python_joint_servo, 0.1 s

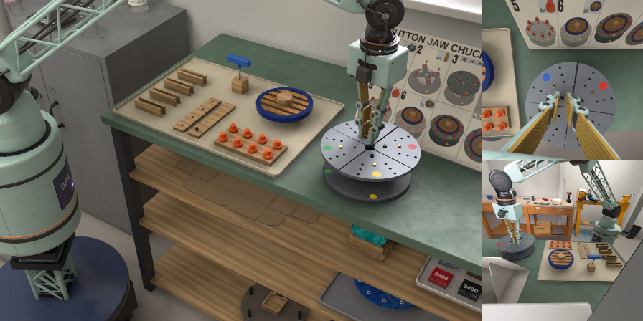R joints 2 50 66 0 64 129, 997 -42 120, 0 -1 -100, 75 -66 0, 16. Torso joints 57. Base. Camera 778 -1314 1025, -7 78 -62, 100 6 -4
arm.servo_j([0.041, 0.875, 1.158, -0.008, 1.111, 2.259])
arm.gripper.move(0.016)
torso.move(0.057)
base.move(0.000, 0.000, 0.000)

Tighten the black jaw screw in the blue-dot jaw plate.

arm.servo_j([0.041, 0.873, 1.161, -0.008, 1.106, 1.893])
